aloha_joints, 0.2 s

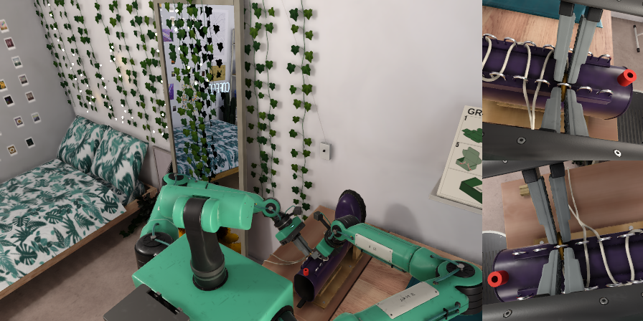R joints 90 30 -102 103 -82 49 -21, 554 13 908, 1 51 -86, 100 -1 0, 6. L joints 83 44 -99 106 -66 38 -47, 554 50 902, 0 -74 -67, -100 1 -1, 6. Torso joints 605. Base. Camera -308 -469 1903, 63 58 -51, 63 -77 -10
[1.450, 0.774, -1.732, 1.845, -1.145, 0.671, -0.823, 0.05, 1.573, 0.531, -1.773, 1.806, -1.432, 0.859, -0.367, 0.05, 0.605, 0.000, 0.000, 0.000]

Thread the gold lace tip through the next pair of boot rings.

[1.450, 0.774, -1.732, 1.845, -1.145, 0.672, -0.823, 0.00, 1.573, 0.529, -1.772, 1.802, -1.430, 0.860, -0.370, 0.16, 0.605, 0.000, 0.000, 0.000]
